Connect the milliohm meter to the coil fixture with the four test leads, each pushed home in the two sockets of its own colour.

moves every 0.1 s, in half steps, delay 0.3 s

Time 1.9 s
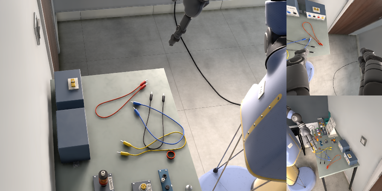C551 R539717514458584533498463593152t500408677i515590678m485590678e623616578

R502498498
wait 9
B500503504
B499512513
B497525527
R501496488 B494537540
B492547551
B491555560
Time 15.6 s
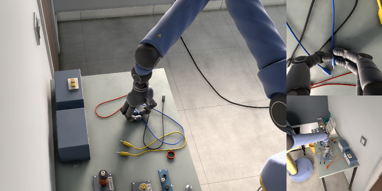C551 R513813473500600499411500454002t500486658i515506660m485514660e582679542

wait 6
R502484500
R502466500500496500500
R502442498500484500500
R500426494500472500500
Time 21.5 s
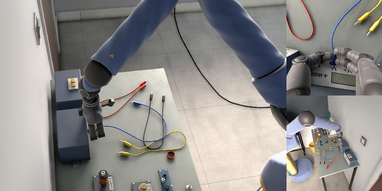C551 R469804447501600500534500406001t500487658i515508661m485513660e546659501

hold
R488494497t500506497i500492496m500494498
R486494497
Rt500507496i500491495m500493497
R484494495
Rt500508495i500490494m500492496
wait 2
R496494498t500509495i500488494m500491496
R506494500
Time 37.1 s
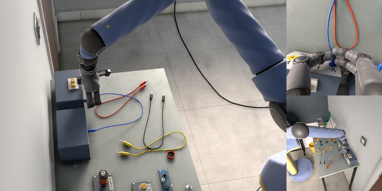C551 R463804484500600500533500406000t500488659i515504660m485511660e558672523

Rt500480503i500522501m500517501
R504496500t500489502i500513501
R512490501i500505500
R526482505500506500500t500500499m500502500
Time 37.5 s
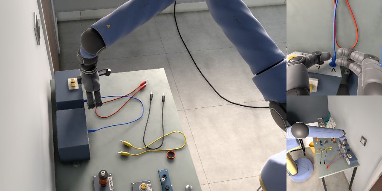C551 R464803484500600500533500406030t500472660i515525660m485523660e558672523

R547468510500520500500t500501499
R563458513500534500500t500501499e554502541
R571454514500548500500e559470523
R573452512502556500500e560444505
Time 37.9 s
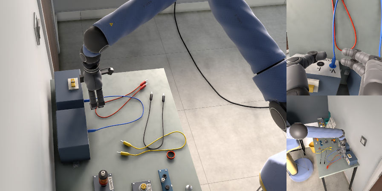C551 R469800485500600500527500404039t500468659i515530660m485530660e563672527

R569450508502562504500e562450507
R564456505502564506500e565476523
R564468505500564508500e564498533
R564478501500564506500e556510535
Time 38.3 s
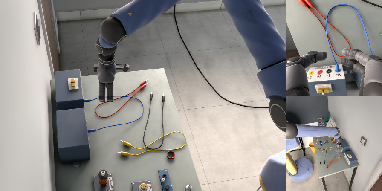C551 R483791488497600501489500401038t500469659i515530660m485530660e578663531

R564486499500564504500e548512532
R564492501498564502500e543512526
R562494501496564502500e545510524
R562494503496564500500
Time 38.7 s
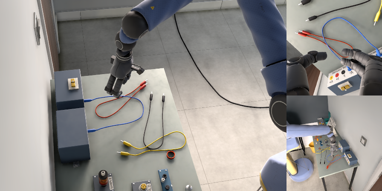C551 R496786489493600503444498417038t500469659i515530660m485530660e591663538

R562496505496564498500
R560500505496564496500
R562508507494564492500
R561516509493564490500
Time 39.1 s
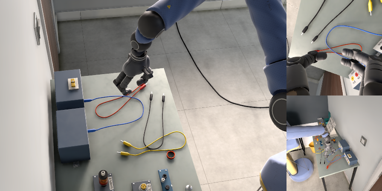C551 R509786490493600504413495451038t500469659i515530660m485530660e602664542

R555534509494562492500
R544552508496558494500
R532564506498550496500
R520564503500540498500
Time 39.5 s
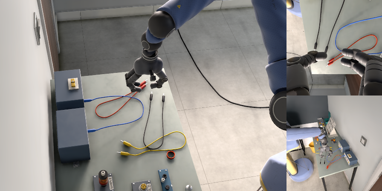C551 R521790492498600501400498496038t500469659i515530660m485530660e609667546

R510550501502526500500e485542517
R504534500502514500500e485538515
R502518500500506500500
R502506500
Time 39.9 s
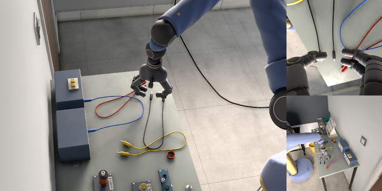C551 R525804493500600500403500526038t500469659i515530660m485530660e607674549

hold
R504498498
hold
R502498500
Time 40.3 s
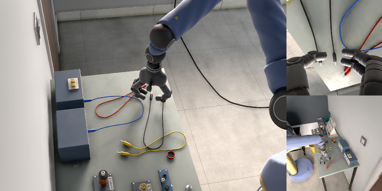C551 R525806493500600500404500529038t500469659i515530660m485530660e607677550

hold
hold
R500506500t500504500i500496500m500496500
R500514502t500505500i500495500m500495500
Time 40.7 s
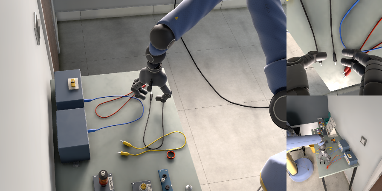C551 R525807493500600500404500528038t500469659i515530660m485530660e606677550

R500522504498502500500m500495500
R500522504t500503500i500495500m500495500
R500516502t500502500i500495500m500495500
R502506500t500503500i500495500m500495500
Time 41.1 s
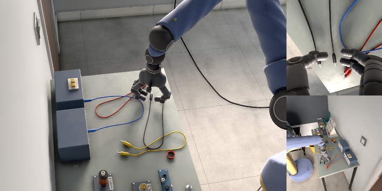C551 R525810494501600499404501529030t500473659i515525660m485526660e605678551

R504500498t500503500i500495500m500495500
Rt500504500i500495500m500495500
Rt500504500i500495500m500495500
Rt500504500i500495500m500495500
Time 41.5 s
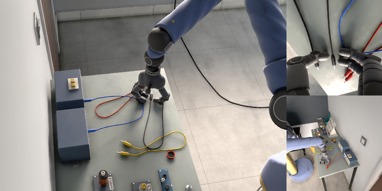C551 R525813494500600499404501529022t500476659i515520660m485520660e605679551

Rt500504499i500495500m500495500
Rt500504499i500495500m500495500
Rt500504500i500495500m500495500
Rt500504500i500495500m500495500
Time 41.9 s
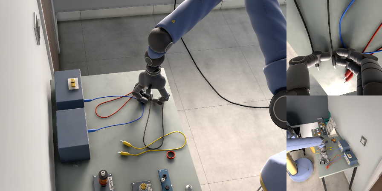C551 R525813494500600499404501529011t500480659i515514660m485514660e605679551

Rt500499500i500495500m500500499
Rt500501498i500499499m500498498
Rt500504497i500499498m500496497
Rt500509496i500496497m500493497
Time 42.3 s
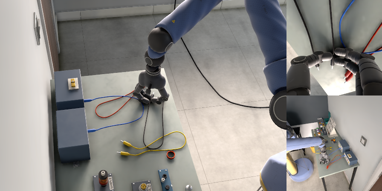C551 R525812494500600499404501529004t500483659i515509660m485511661e605679551

Rt500506498i500497499m500495498
Rt500504499i500498500
Rt500504498i500498499
R502494500t500505498i500497499m500494498
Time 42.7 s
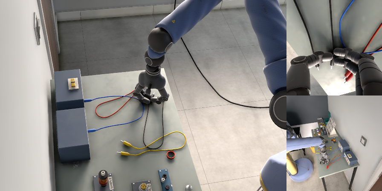C551 R525813494500600499404501529001t500485658i515507659m485510659e605679551

R502482500500498502500t500506497i500497498
R502466498500494502500i500496498m500493497
R500440494500480500500t500507496i500496498
R495420488500466500500m500492497
